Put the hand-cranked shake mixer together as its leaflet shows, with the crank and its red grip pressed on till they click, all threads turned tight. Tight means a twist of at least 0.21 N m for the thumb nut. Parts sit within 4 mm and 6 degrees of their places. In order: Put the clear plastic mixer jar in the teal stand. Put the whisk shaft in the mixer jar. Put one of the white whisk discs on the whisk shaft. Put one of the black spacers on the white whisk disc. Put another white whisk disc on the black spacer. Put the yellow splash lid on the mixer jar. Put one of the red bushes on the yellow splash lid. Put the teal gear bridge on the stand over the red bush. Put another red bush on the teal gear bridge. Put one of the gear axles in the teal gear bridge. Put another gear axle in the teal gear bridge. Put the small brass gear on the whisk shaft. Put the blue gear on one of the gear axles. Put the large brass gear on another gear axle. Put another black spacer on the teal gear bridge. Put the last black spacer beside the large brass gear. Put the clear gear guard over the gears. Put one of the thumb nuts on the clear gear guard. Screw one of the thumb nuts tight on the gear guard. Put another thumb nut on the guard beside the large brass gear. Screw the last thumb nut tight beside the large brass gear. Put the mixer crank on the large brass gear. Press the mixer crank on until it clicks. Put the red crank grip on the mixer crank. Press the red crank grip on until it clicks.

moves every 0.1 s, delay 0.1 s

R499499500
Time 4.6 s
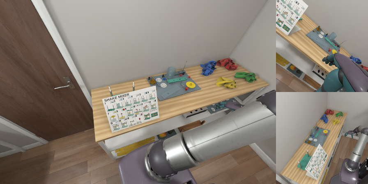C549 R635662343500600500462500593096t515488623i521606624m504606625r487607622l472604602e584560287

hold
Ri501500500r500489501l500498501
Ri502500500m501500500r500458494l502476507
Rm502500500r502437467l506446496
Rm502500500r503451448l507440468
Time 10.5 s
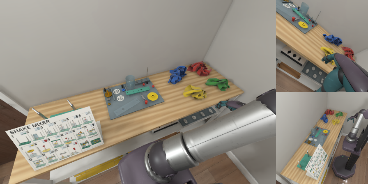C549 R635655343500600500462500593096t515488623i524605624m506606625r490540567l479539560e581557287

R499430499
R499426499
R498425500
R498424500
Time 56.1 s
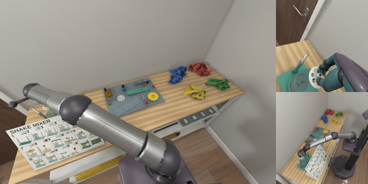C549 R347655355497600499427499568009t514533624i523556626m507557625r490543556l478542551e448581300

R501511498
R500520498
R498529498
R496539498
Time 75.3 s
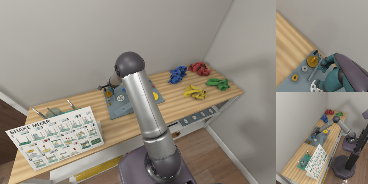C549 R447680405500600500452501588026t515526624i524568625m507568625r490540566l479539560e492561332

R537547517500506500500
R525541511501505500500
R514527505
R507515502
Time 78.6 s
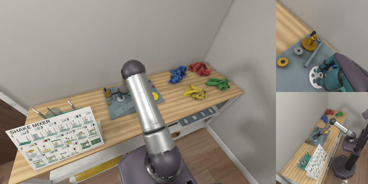C549 R457702410500600500458500591010t514533624i524558626m506560625r490540565l479539559e492576343

R501492500t502508498m500497499l501500497
R501484499t502508498i499496499r500500497
R501477499r500500497l501501497
R501473499r500500497
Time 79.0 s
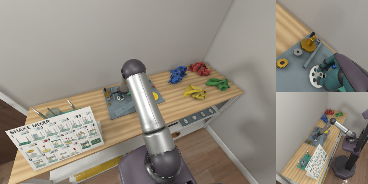C549 R457699410500600500458500591010t515534624i524558626m506560625r490540561l479539556e493573342

R501479499t501507498i499495498m500496498r500500497l500500498
R501487499r500500497l500500498
hold
hold
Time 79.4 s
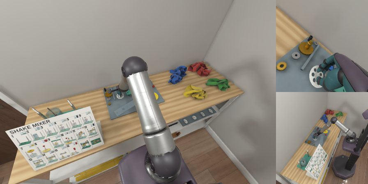C549 R456694410500600500458500591009t515534624i524558625m507559625r491540558l479540553e494570340

Rr499501499l500501499
hold
R499498499
R488494496500499500500r500502499l500501499
R474489491500498500500
R457484487500496500500
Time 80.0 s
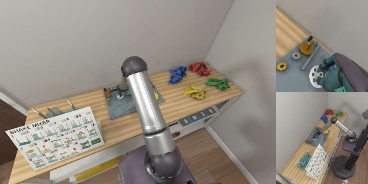C549 R455693409500600500458500591009t515534624i524558625m507559625r490542557l478541552e491569338

R444479484500495500500
R436476483500494500500
R433474482500494499500
R432474482500494499500
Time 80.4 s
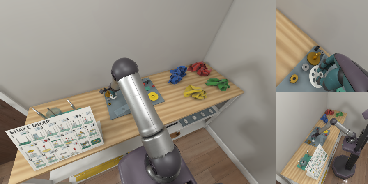C549 R438687405500600500453500588009t515534624i524558625m507559625r490543556l478542551e480568331

R432474482500494500500
R432474482500493500500
R432475482500493500500
R432475481500493500500
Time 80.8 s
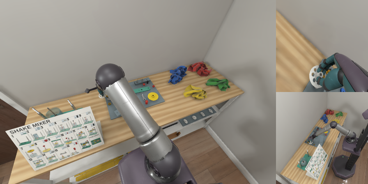C549 R416679400501600499447501585009t515534624i524558625m507559625r490543556l478542551e470569322

R433474480500494500500
R433474479500494500500
R434474478500494500500
R434474476500494500500
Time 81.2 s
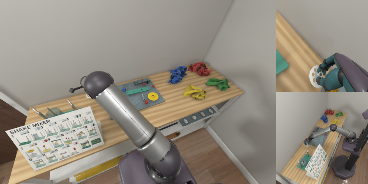C549 R395671394501600499441501581009t515534624i524558625m507559625r490543556l478542551e461572316

R434474475500494500500
R435474473500494500500
R436474470500493500500
R438474467500493500500
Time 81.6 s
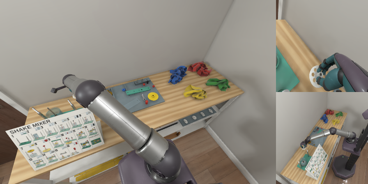C549 R374663386502600499436502577009t515534624i524558625m507559625r490543556l478542551e454579312

R440474463500493500500
R445475459500494500500
R450477456500494500500
R461481457500495501500
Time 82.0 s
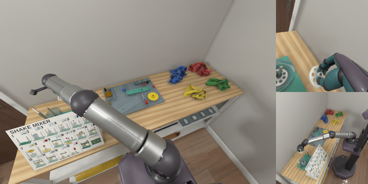C549 R355656375502600499431502572009t515534624i524558625m507559625r490543556l478542551e448589309

R473485462500496501500
R485490474
hold
hold
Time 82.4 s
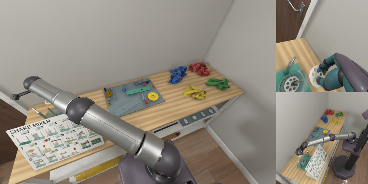C549 R346651364502600499428502569009t515534624i524558625m507559625r490543556l478542551e445592306

hold
R502499498
hold
Rt500508498i499496499
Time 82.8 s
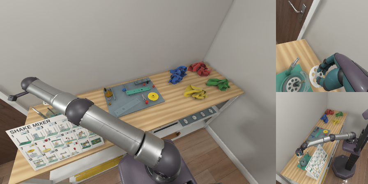C549 R345651363502600499428502569009t515534624i524558625m507559625r490543556l478542551e445592305

R502499497
R502501488500500499500
R503503478
R503506472
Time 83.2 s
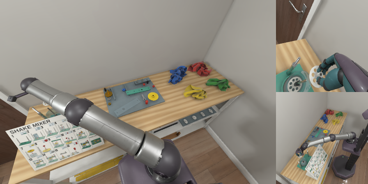C549 R345652360502600499428502569009t515534624i524558626m507560625r490543556l478542551e445590303

R504509472
R503510480
R502509489
R502509496
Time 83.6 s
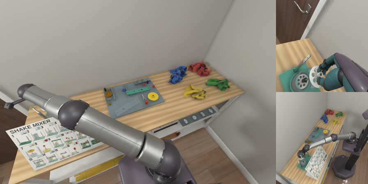C549 R346655354503600499428503569009t515534624i524558626m507560625r490543556l478542551e445586298

R502511498
R502520498
R502529498
R502540499
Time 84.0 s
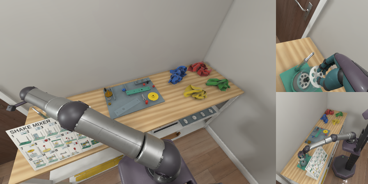C549 R346661353503600499428503569009t515534624i524558626m507560625r490543556l478542551e444588298

R502545499
R502544499
R502538499
R502525499
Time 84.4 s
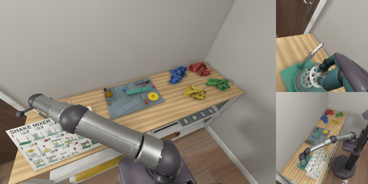C549 R346675353503600499428503569009t515534624i524558626m507560625r490543556l478542551e442594298

hold
hold
R502501500
hold
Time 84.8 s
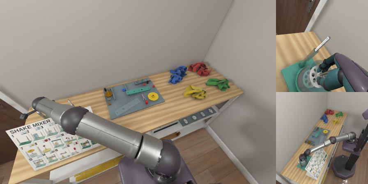C549 R346678353503600499428503569009t515534624i524558626m507560625r490543556l478542551e442596299

R501499500
hold
hold
R502498499t501506498i499497499m500498499
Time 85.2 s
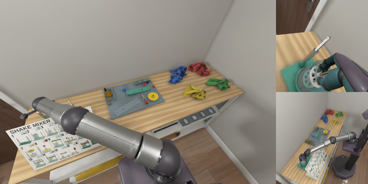C549 R346678353503600499428503569010t515534624i524558626m507560625r490543556l478542551e442596299

R502497499t500502500i500499500m500499500
R502496499t500499500i500501500m500501500
R501494499t500497500i500503500m500503500
R502482499t500496500i500504500m500504500
R502467499
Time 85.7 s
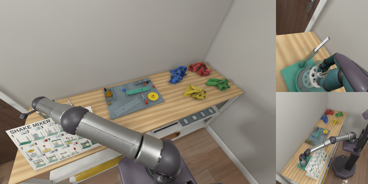C549 R346677353503600499428503569016t514531624i524561626m507563625r490543556l478542551e442595299

R502449499i500504500m500501500r500498502l500499502
R503436500t501496500i500506500m500504500r500499504l500499503
R510431502500502500500t501491500i500510500m500509500l501497504
R521433506500504500500r500500502l501499505
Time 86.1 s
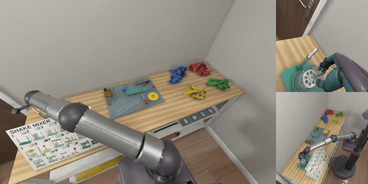C549 R346659353502600499428502569027t515526625i524568626m507568625r490541560l478540554e445586298

R539446511500506500500r500499505
R555461516500508500500r500499505l500500503
R567477520500509500500
R572488522500509500500r500500502l500500501
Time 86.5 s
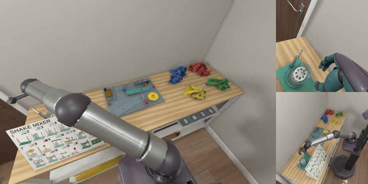C549 R360645358502600499433502575037t515521625i524573626m507573625r490540565l479539559e453569295

R574497523500509499500
R575502523500509499500
R575506523500509500500
R575508522500509500500
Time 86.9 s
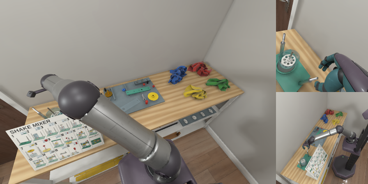C549 R383645366502600499441502581037t515521625i524573626m507573625r490540566l478539559e463557294

R574511522500508500500
R574512522500509500500
R574514522500509500500
R573515522500509500500
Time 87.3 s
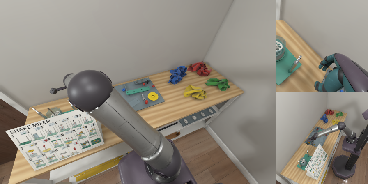C549 R405649373502600499449502586037t515521625i524573626m507573625r490540566l478539559e472550295

R573516522500509500500
R572516522500509500500
R573517522500509500500
R572518521501509500500
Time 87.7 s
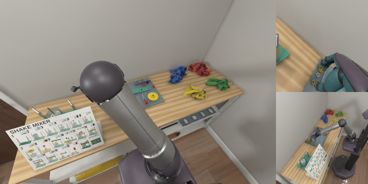C549 R427654381501600499458502591037t515521625i524573626m507573625r490540566l478539559e479547299

R573519521501509500500
R572520521500509500500
R572520522500509500500
R571520522500509500500
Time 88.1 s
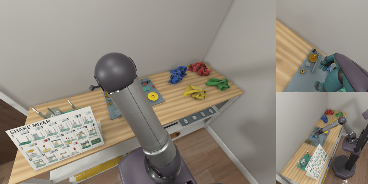C549 R450661388501600499467501594037t515521625i524573626m507573625r490540566l478539559e486546306

R572521522500509500500
R572522521500509500500
R571523521500509500500
R571523521501508500500
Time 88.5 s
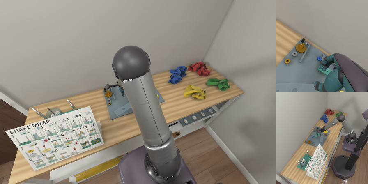C549 R472668395501600499476501597037t515521625i524573626m507573625r490540566l478539559e495547316

R571523522501508500500
R571524522501509500500
R570525521500509500500
R570525521500509501500
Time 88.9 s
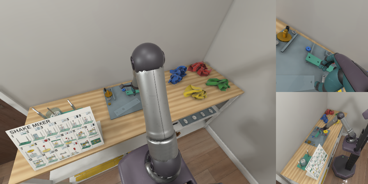C549 R493676402501600499485501599037t515521625i524573626m507573625r490540566l478539559e507551326

R569526521500509501500
R570527520501509500500
R568528520501509500500
R565529519501509500500
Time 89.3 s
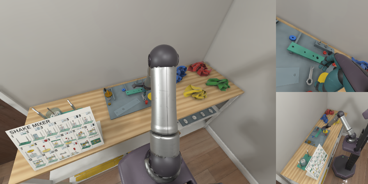C549 R515684409501600499495501600037t515521625i524573626m507573625r490540566l478539559e521557335

R555527516500507500500
R543524512500506500500
R527516507
hold
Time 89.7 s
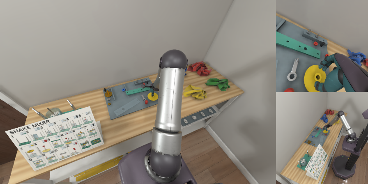C549 R529692414500600499502501600037t515521625i524573626m507573625r490540566l478539559e531565341

R505503501501501500500
hold
hold
hold
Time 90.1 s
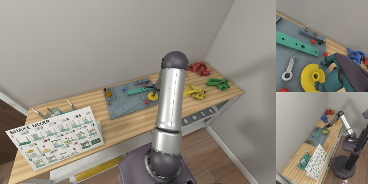C549 R531693414500600500503500600037t515521625i524573626m507573625r490540566l478539559e532565342

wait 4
R499499499
hold
hold
hold
R500506499
R500512499
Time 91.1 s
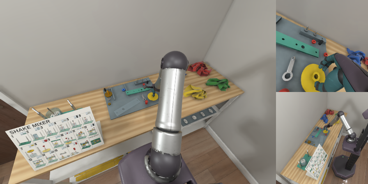C549 R531693414500600500503500600037t515521625i524573626m507573625r490540566l478539559e531566342

R500517499
R500517499
R500513499
R500509499t500506500i500493500m500495500
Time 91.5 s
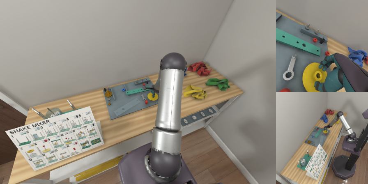C549 R530698414500600500503500600037t515521625i524573626m507573625r490540566l478539559e531569344

hold
R500503498t500505500i500493500m500495500
Rt500505500i500493500m500495500
Rt500505500i500493500m500495500
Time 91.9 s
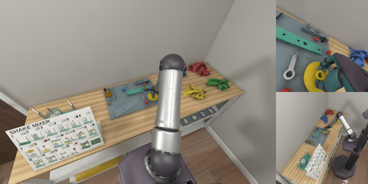C549 R530700414500600500503500600025t515526625i524566626m507568625r490540566l478539559e531570345

Rt500501500i499497499m500499500
Rt500506498i499496498m499498499r500500499
Rt501512496i498493497m499495497r500500497l501500497
Rt501515495i498492497m500494497
